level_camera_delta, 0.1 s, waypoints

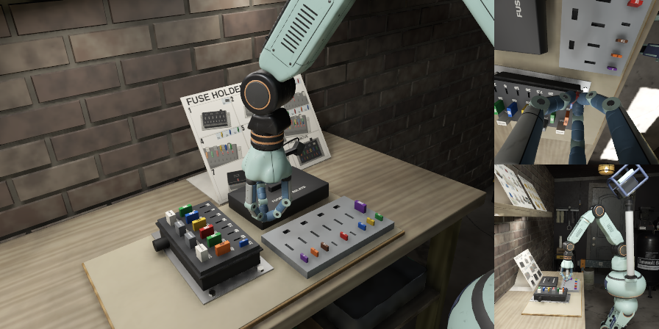R 8 434 653, -6 100 1, 22 2 -98, 0, tips 0 -9 146, 5 6 144, -5 6 144. Base. Camera 555, -3 44 90, 100 6 0

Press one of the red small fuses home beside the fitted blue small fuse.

R451505497500465501533t500527480i471481472m530480471 B500501500
